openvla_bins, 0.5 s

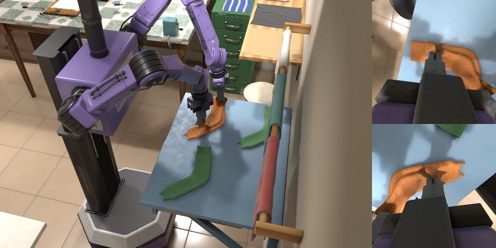R 64 -16 1478, 8 77 64, -85 39 -36, 3. L 155 -122 1584, 17 71 68, -5 70 -72, 3. Base. Camera 1865, -3 -72 -70

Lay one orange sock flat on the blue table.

125 141 141 130 128 128 3 125 140 142 128 126 129 2 128 128 128
